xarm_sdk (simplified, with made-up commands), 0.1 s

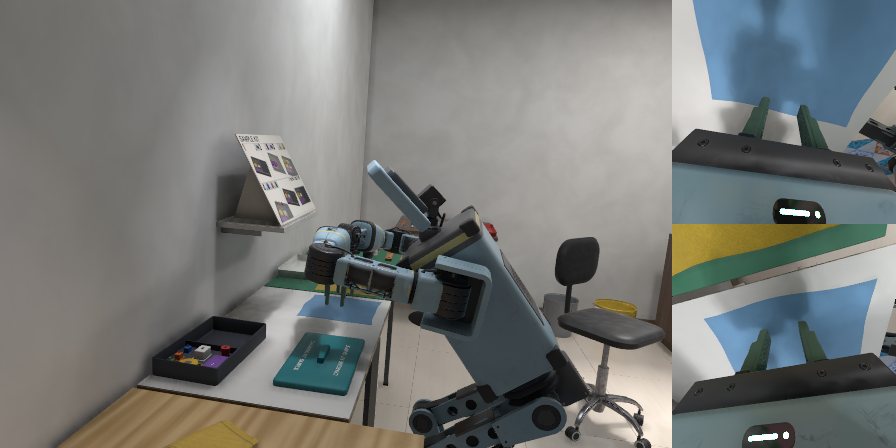R 468 -226 802, 0 1 -100, -100 -4 0, 40. L 462 -47 812, 1 2 -100, -100 -4 -1, 40. Base. Camera 76 1581 1352, 23 -96 -16, -97 -25 6
right.set_servo_cartesian([468.1, -226.2, 802.4, 179.9, 0.4, -88.0])
right.set_gripper_position(309)
left.set_servo_cartesian([462.3, -47.2, 811.9, -179.4, 1.1, -87.6])
left.set_gripper_position(308)
base.move(0.0, 0.0, 0.0)

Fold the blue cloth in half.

right.set_servo_cartesian([465.3, -227.8, 791.4, 179.9, 0.4, -87.8])
left.set_servo_cartesian([460.5, -48.6, 800.9, -179.4, 1.1, -87.6])
